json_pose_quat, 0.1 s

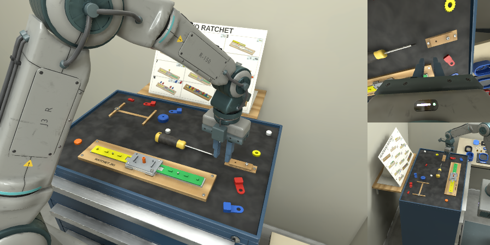R 493 -231 58, 0 0 -100, -15 -99 0, 23. Base. Camera -39 -368 538, 74 35 -57, 43 -90 0
{"arm": {"position": [0.493, -0.231, 0.058], "rotation": [0.001, -0.997, 0.074, 0.000], "gripper": 0.023}, "base": [0.000, 0.000, 0.000]}

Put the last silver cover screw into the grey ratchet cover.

{"arm": {"position": [0.524, -0.275, 0.055], "rotation": [0.000, -0.997, 0.074, -0.003]}}
